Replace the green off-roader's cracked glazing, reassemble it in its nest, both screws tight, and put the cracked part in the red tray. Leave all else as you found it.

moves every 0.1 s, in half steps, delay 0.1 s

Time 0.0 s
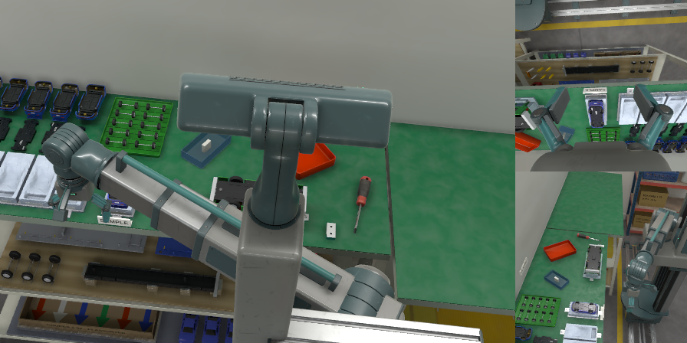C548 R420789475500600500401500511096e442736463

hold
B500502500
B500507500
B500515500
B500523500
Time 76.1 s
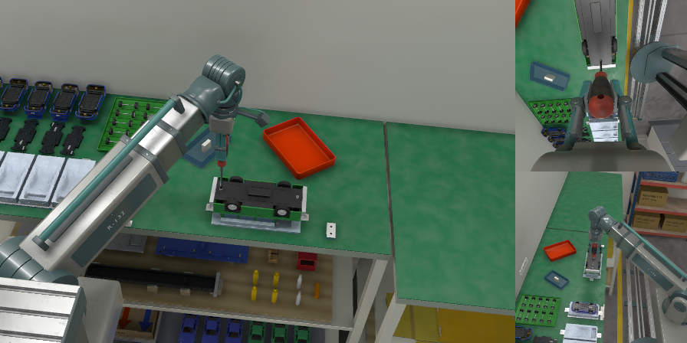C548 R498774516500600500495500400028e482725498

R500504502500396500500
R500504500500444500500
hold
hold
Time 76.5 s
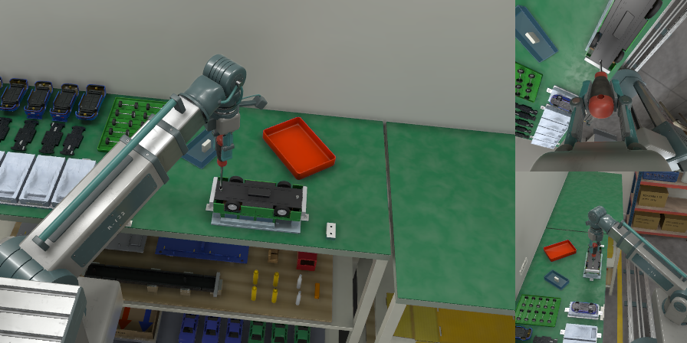C548 R498774516500600501548501412028e483725498

hold
hold
R500494500498506498500
R498486502498520498500
R498484500498560500500
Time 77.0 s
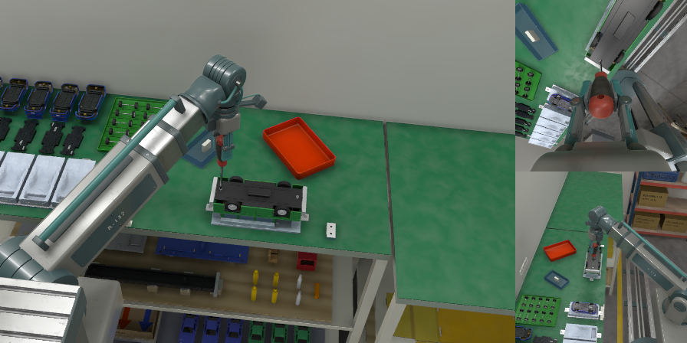C548 R498774516500600501549501413028e483725498

R498490498500602500500
R500496498500630500500
R500500498500642500500
R498500498500646500500
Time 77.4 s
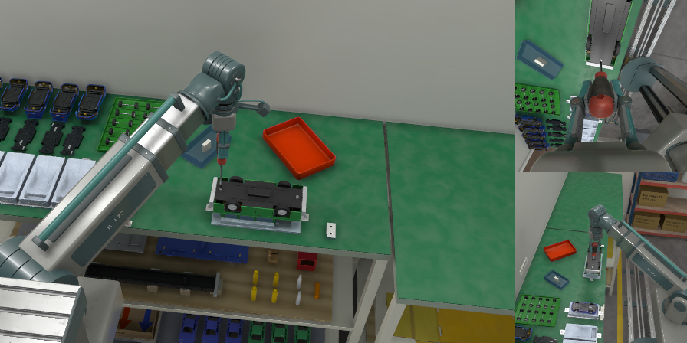C548 R498772516500600500503500400028e482723498

R498500498500648500500
R498500498500650500500
R498500498500650500500
R498500500500648500500
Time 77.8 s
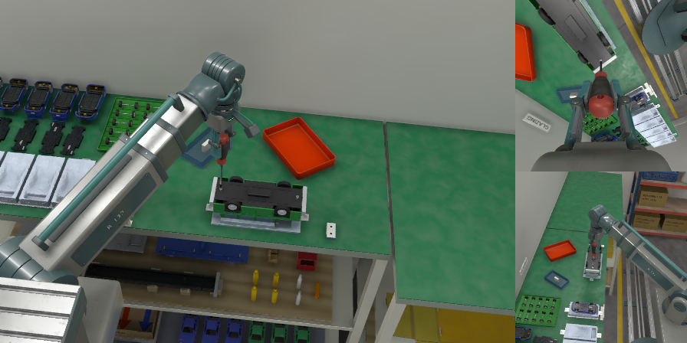C548 R497772516500600500426500433028e482723498

R496500500500648500500
R496498502500648500500
R498498502500648500500
R498500502500648500500
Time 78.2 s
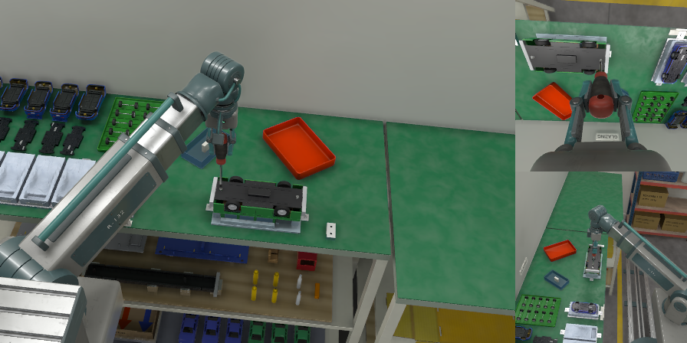C548 R497772516500600500401500513028e481723498

R498500502500648500500
R498500502500650500500
R500500502500650500500
R500500502500648500500
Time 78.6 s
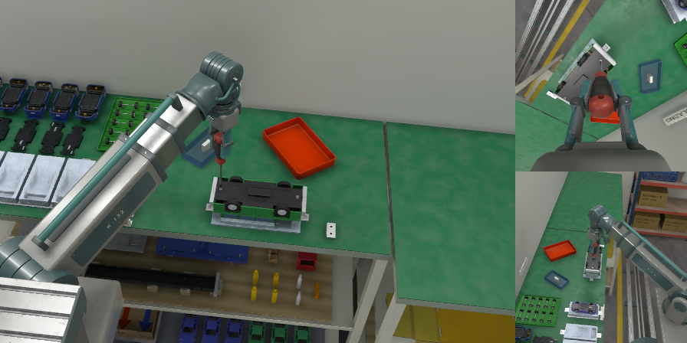C548 R496772516500600500445500584028e481723498

R502500504500648500500
R502500504500648500500
R502500502500648500500
R502500502500648500500
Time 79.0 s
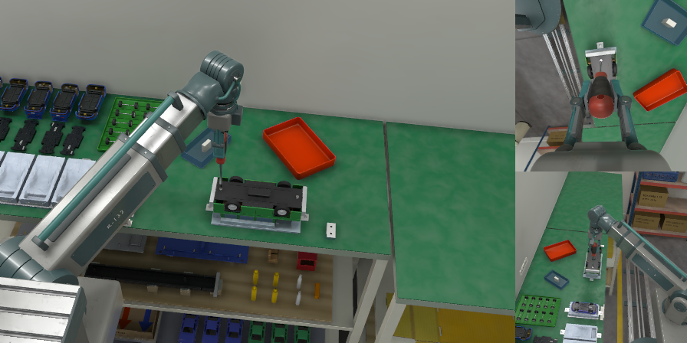C548 R497772517500600500528500596028e482723499

R502500500500642500500
R502508500500602500500
R500516500500546500500
R500516500500470500500
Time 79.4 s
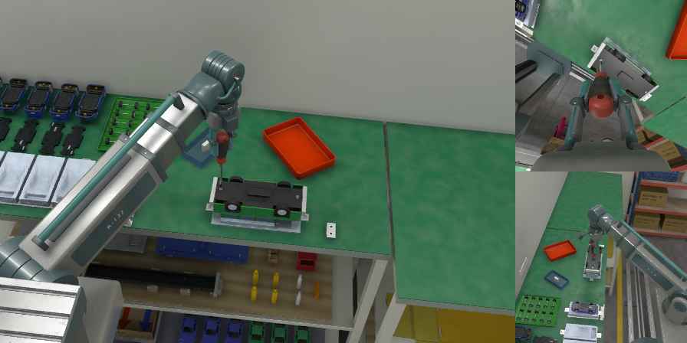C548 R497772517500600500588500547028e482723499

R498510500500410500500
R498502500500372500500
R498502500500356500500
R498502498500350500500
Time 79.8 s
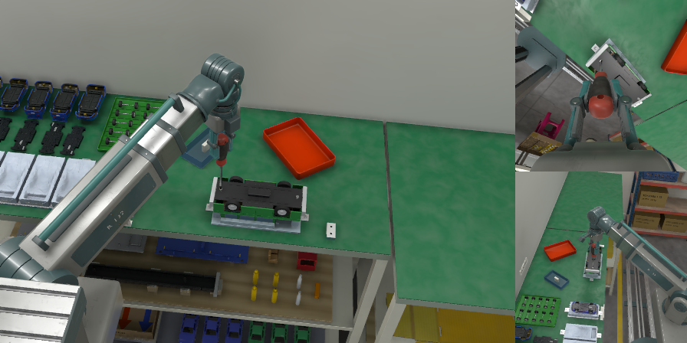C548 R497774517500600500568500574028e482725499

R498504498502348500500
R498502498502346500500
R500502498500346500500
R500502498500348500500
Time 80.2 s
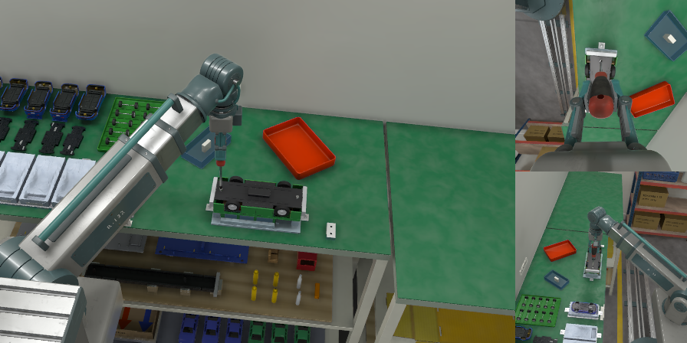C548 R497774516500600500487500599028e481725498

R500504498500348500500
R500502498500348502500
R502502498500348502500
R502502498500348502500
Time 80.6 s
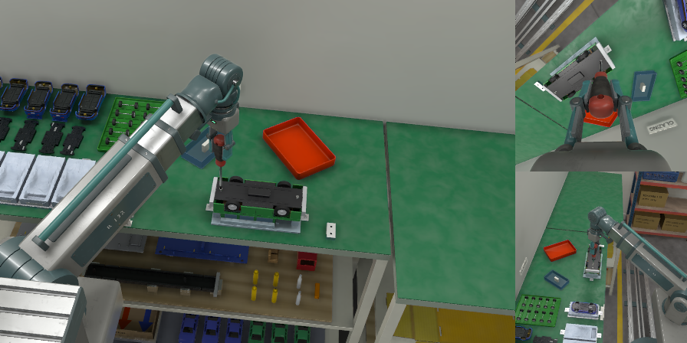C548 R497774516501600500416501554028e481725498

R502504498500346502500
R502504498500346500500
R502502500500348500500
R502502500500348500500
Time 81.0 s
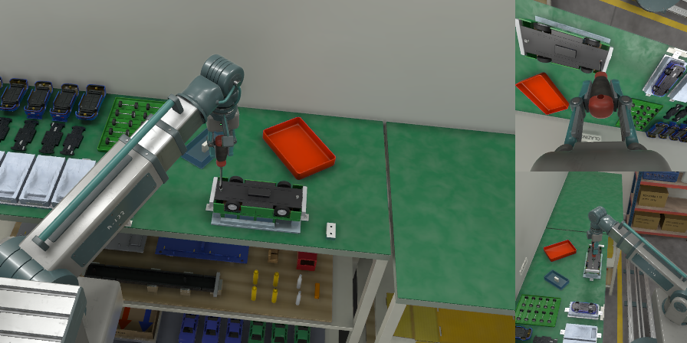C548 R497774516500600500405500469028e482725498

R502504500500348500500
R502504502500346500500
R502502502500346500500
R502502502498348500500
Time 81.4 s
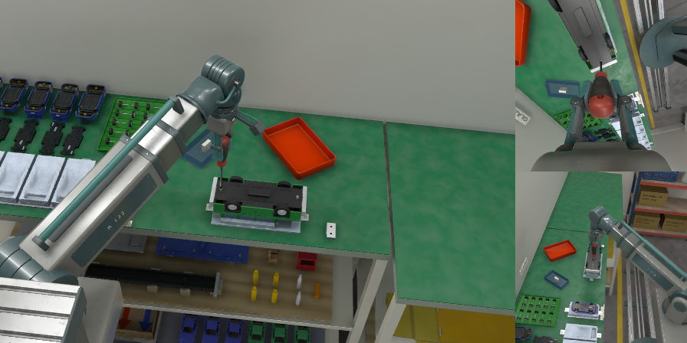C548 R497774516500600501463501407028e482725497

R500504502498356500500
R500504502500396500500
hold
R500504500500478500500
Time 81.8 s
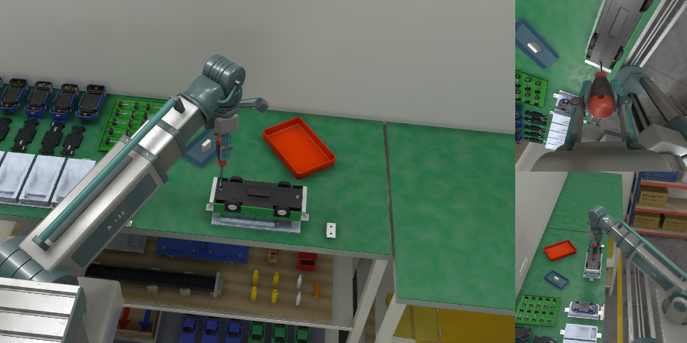C548 R498774516500600500541500409028e482725498

hold
hold
hold
R500504498498538500500
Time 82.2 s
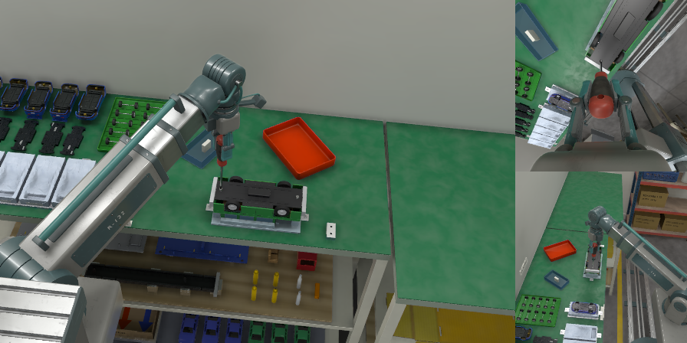C548 R498774516500600501550500413028e482725498

R500504498498576500500
R500504498498606500500
R498502496500612500500
R498494498500588500500
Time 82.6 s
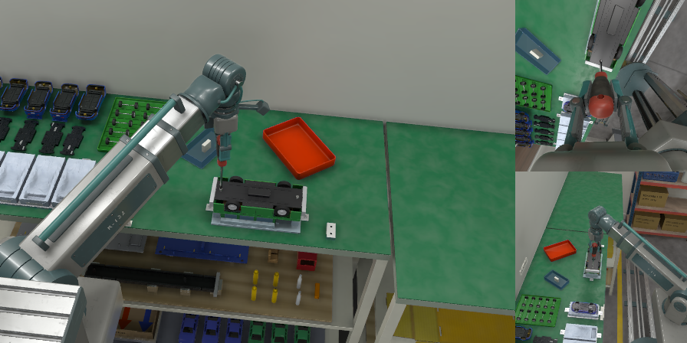C548 R498774516500600500518500402028e482725498

R498486498500566500500
R500486500498578500500
R500490500498606500500
R498496500500632500500
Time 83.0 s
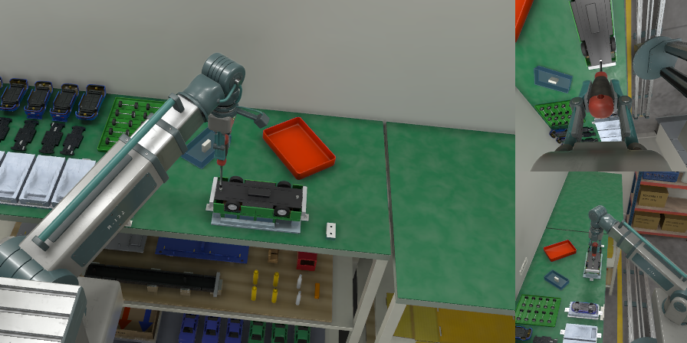C548 R498772516500600500470500405028e482724498

R498498498500644500500
R496500498500648500500
R498500500500648500500
R496500500500648500500
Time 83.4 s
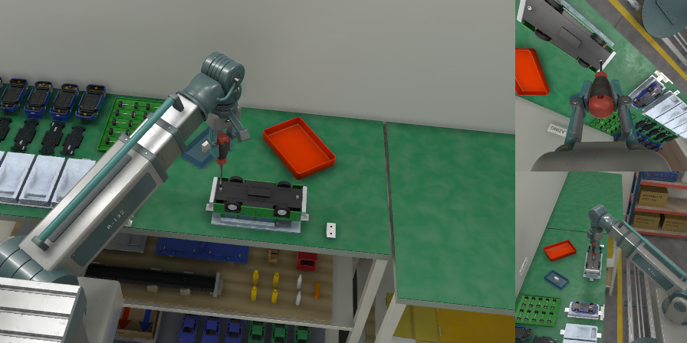C548 R497772516500600500411500455028e482723498

R498500500500648500500
R498500502500648500500
R498500502500648500500
R498500502500648500500
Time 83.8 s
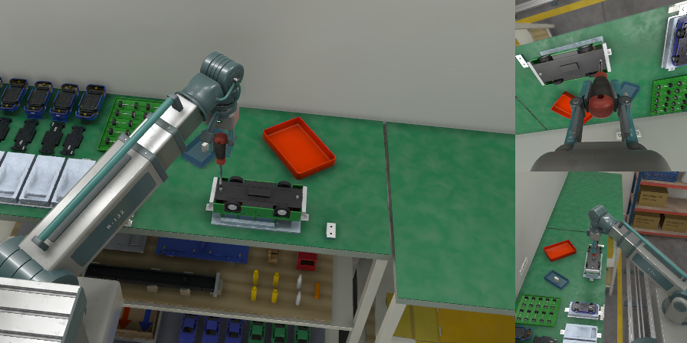C548 R497772516500600500408500538028e481723498

R498500502500648500500
R500500502500648500500
R500500504500650500500
R500498504500650500500
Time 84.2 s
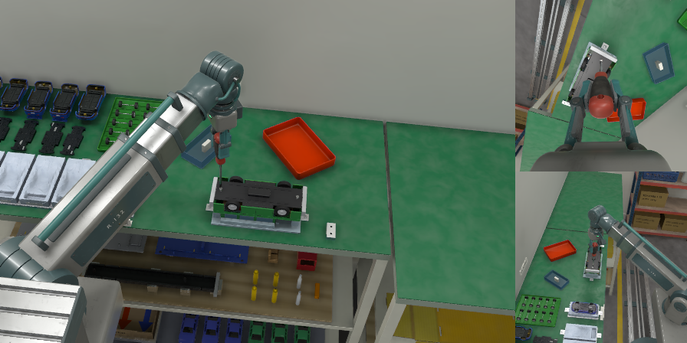C548 R497772516500600500469500595028e481723498

R500498504500648500500
R502500502500648500500
R502500502500648500500
R504500500500648500500
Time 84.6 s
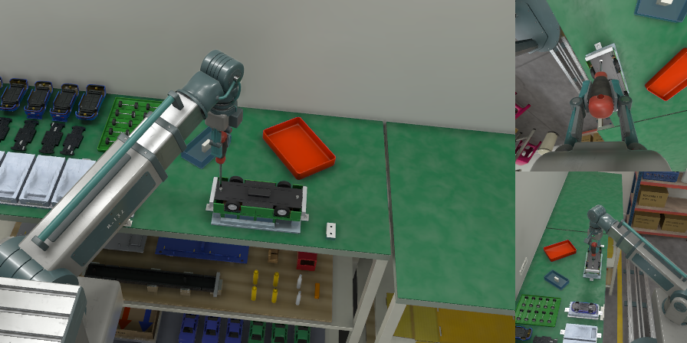C548 R497772517500600500552500585028e482723499

R504500500500648498500
R504500500500650498500
R502502500500642500500
R502508500500600500500
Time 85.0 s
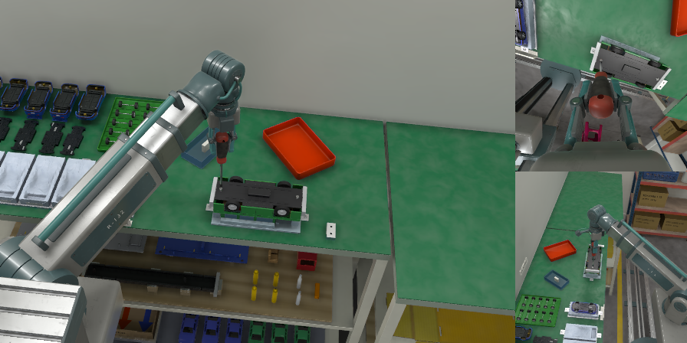C548 R497772517500600500599500515028e482723499

R500516500500546500500
R500514500500472500500
R498508500500414500500
R498504500500376500500
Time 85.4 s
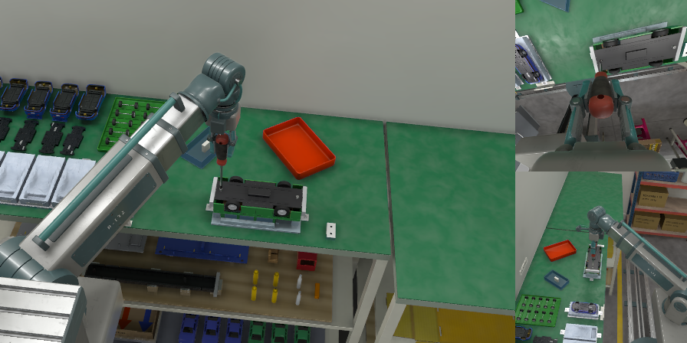C548 R497774517500600500598500479028e482725499

R498502500500360500500
R498502500500354500500
R498504500500352500500
R498502500500352500500
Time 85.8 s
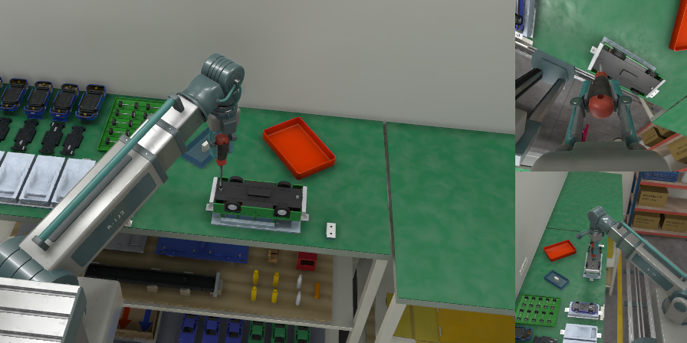C548 R497774517500600500586500551028e482725499

R498502498500352500500
R498502498500354500500
R498504498500354500500
R498502498500352500500
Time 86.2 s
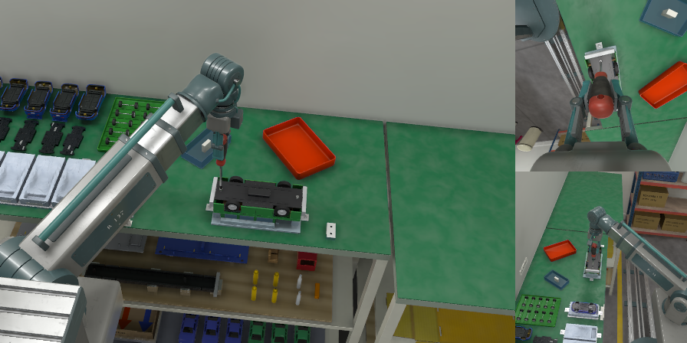C548 R497774517500600500518500598028e481725499

R500502498500352500500
R500502496500352500500
R500504496500352500500
R502502496500354500500
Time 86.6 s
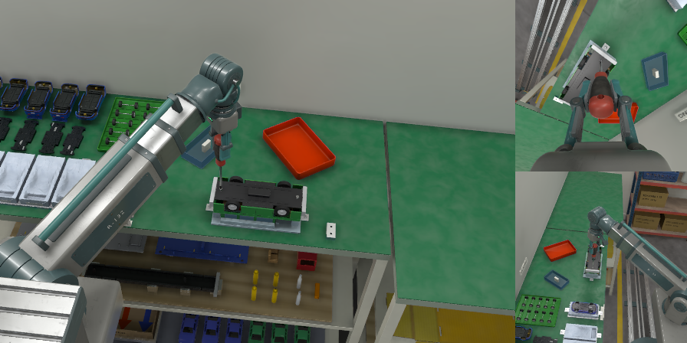C548 R497774516500600500438500578028e481725498

R502502498500354500500
R502502498500354500500
R502502498500352500500
R502502500500352500500
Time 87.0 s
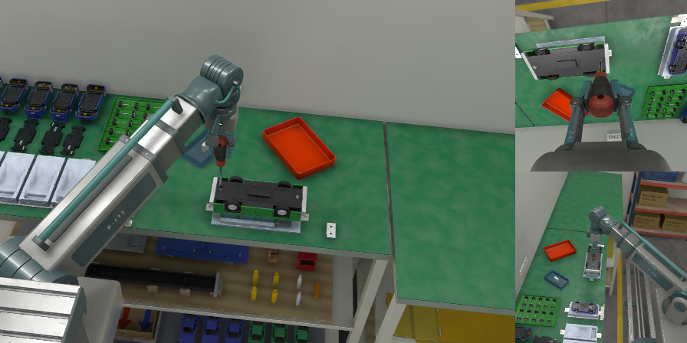C548 R497774516500600500400500505028e481725497

R504502500498352500500
R504502500498352500500
R502502500500352500500
R502502502500354500500
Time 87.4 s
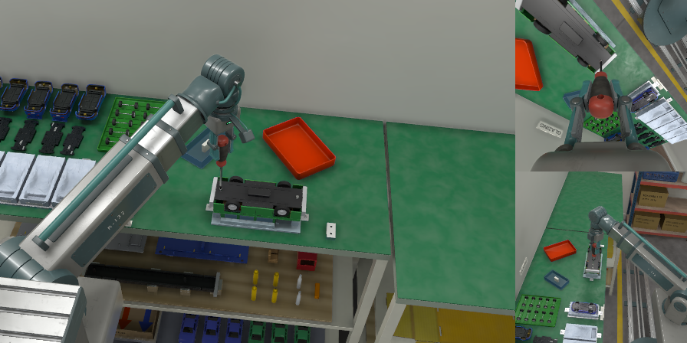C548 R497774516500600500430500428028e482725498

R502502502500354500500
R502502504498354500500
R500502502500360500500
R500502502500400500500
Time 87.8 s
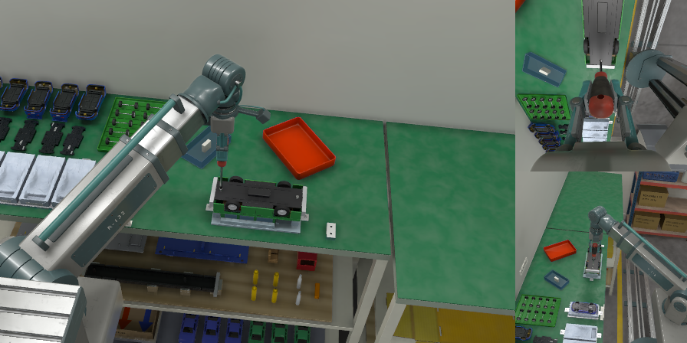C548 R498774516500600500508500400028e482725498

R500502500500446500500
hold
hold
hold
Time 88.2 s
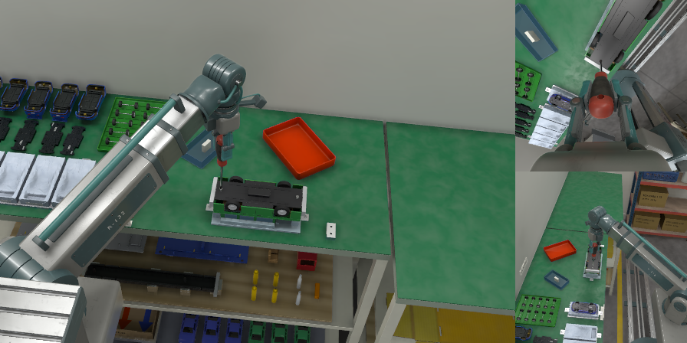C548 R498774516500600500549500413028e482725498

hold
R500494500500484500500
R502482500500472500500
R510466499500480500500
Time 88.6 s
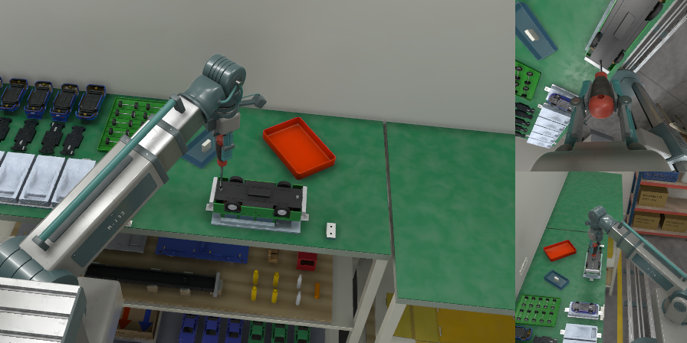C548 R498774516500600500551500414028e482725498

R526458496500500500500
R561464487500530500500
R597476478498554500500
R628492471498580500500
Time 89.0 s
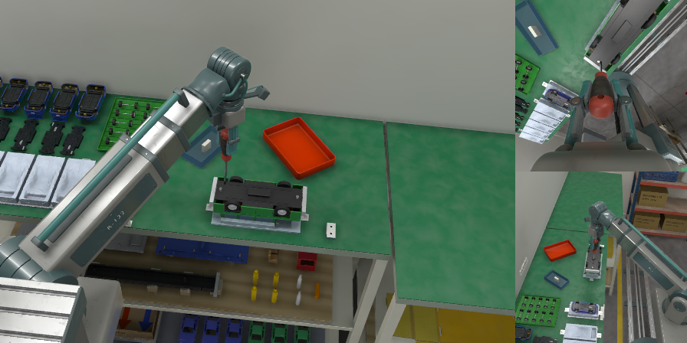C548 R502768516500600501554500416028e486720498

R642502468500596500500
R646508468500610498500
R644508466500618498500
R642510468498622498500
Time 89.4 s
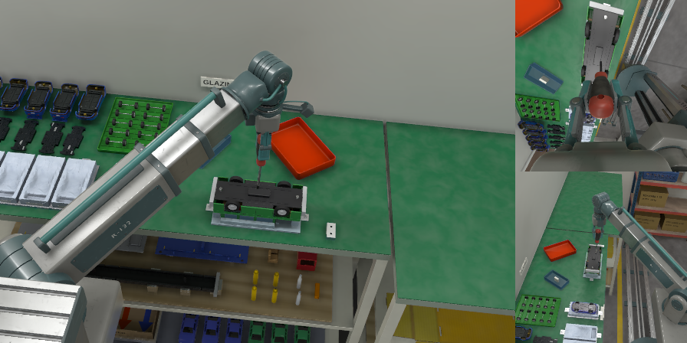C548 R524767511499600500506500400028e507718495

R638510469498622500500
R638508469500622500500
R636508469500622498500
R636514469500620498500
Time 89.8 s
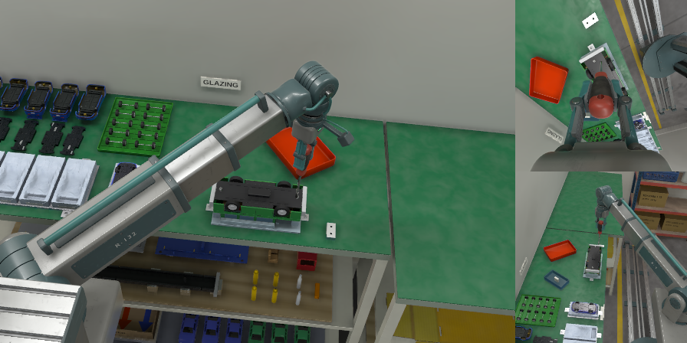C548 R548769505499600500439500421028e528719492

R634520471498614498500
R622532474500602500500
R606544477500590500500
R581556481500574500500
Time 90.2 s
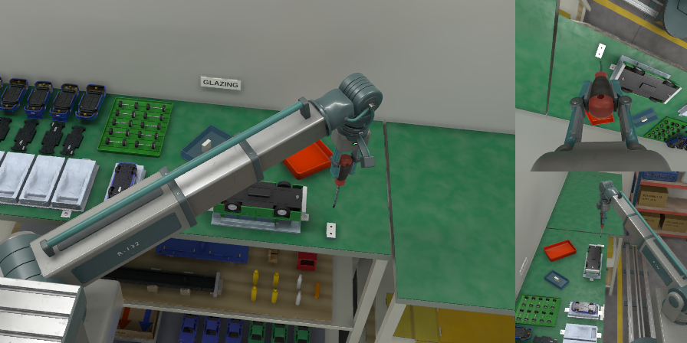C548 R571772500500600500403500476028e549721489

R559564487500558498500
R537566491500544498500
R524564494500534498500
R512558497500526500500
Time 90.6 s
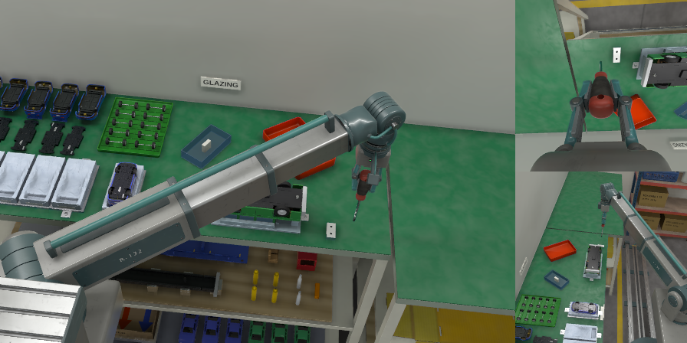C548 R582782498500600500401500514028e560730487

R506552500500518500500
R502546500
R502538502
R505526518
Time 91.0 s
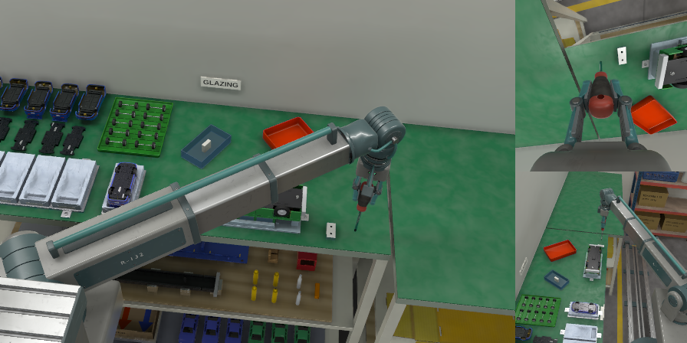C548 R584792497500600500403500526028e562738486

R513516537
R517512555
R522518566
R522526572
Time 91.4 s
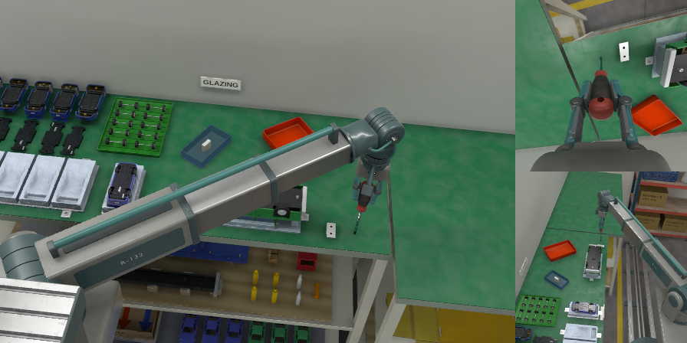C548 R586795502500600500404500527029e564741491

R522534576
R521546581
R521554579
R520562573
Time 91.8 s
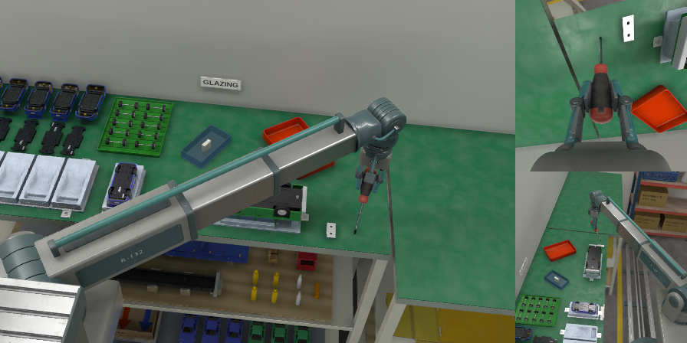C548 R589799514500600500404500527029e568745502

R517568565
R515574557
R512576547
R511576539
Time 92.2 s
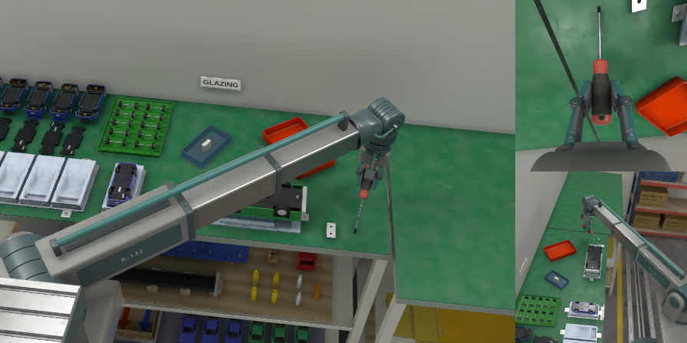C548 R592810526500600500404500527029e571754513

R508570529
R506564520
R503554512
R503536508
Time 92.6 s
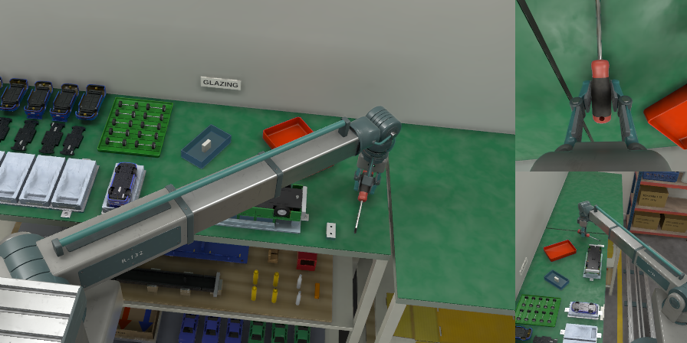C548 R594822531500600500404500526028e573765518

R500518504
hold
hold
R500500500500500500518
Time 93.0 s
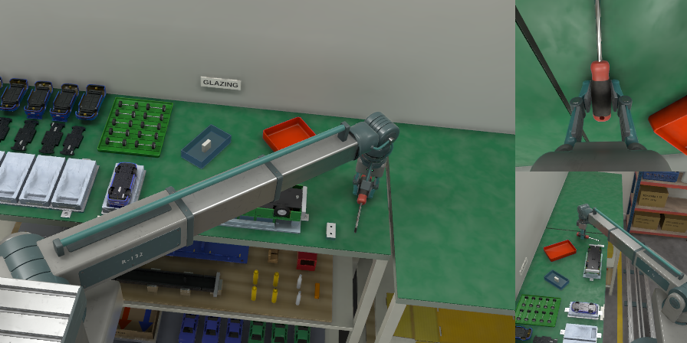C548 R594827532500600500404500526028e573769519

hold
hold
hold
hold
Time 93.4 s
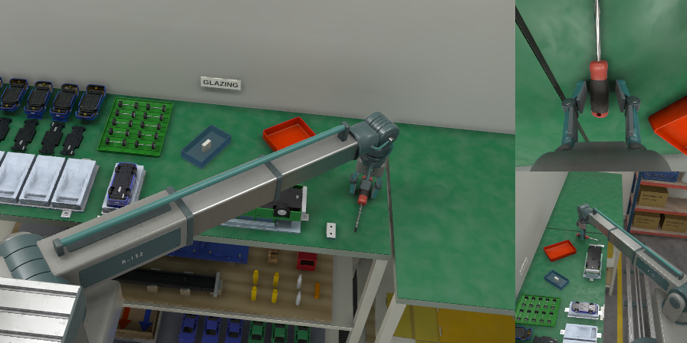C548 R594827532500600500404500526046e573769519

hold
R500496500500502500500
R498480500500504500500
R496458498500510500500
R488434497500518500500
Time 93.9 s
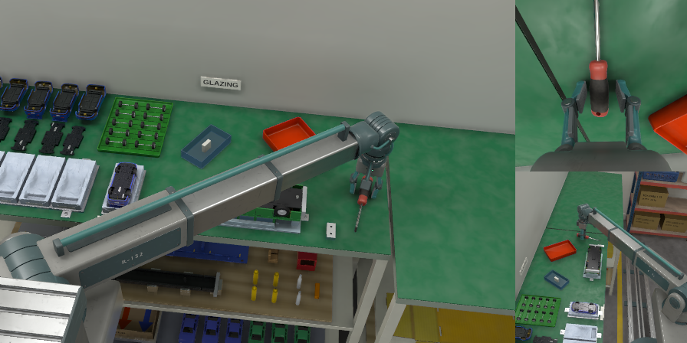C548 R594826532500600500404500527046e573768519

R477420494500528500500
R459414489500536500500
R439416485500546500500
R414428479500556500500
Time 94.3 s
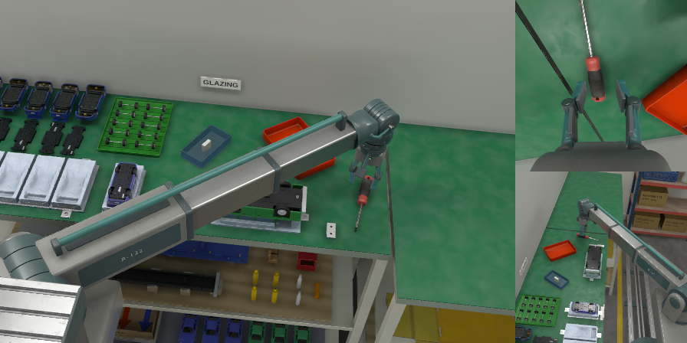C548 R591814531500600500409500541046e570757518

R391444473500566500500
R373462466500574500500
R361474463500580500500
R354482462500584500500
